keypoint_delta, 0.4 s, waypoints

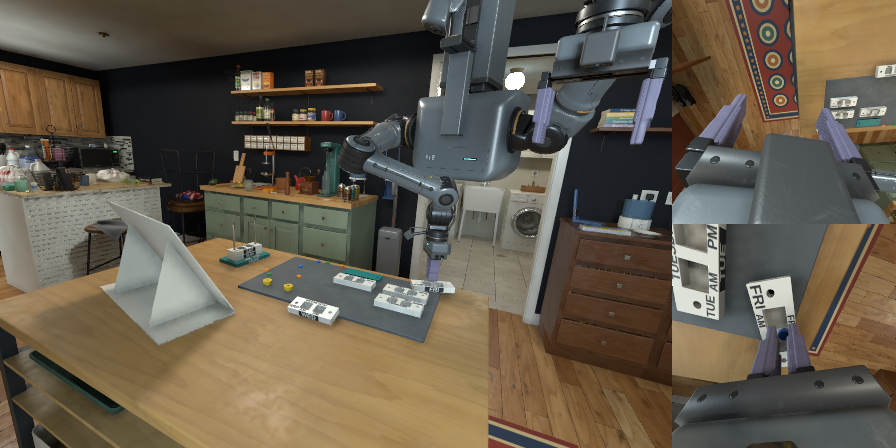R 333 380 941, 0 100 0, 1 0 100, 14. L 336 -38 432, 0 100 0, -73 0 69, 94. Base. Camera 432, 1 23 97, 100 -5 0

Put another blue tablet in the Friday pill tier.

R524512491499499505501499496 L500500500500501500500501500 B500500500
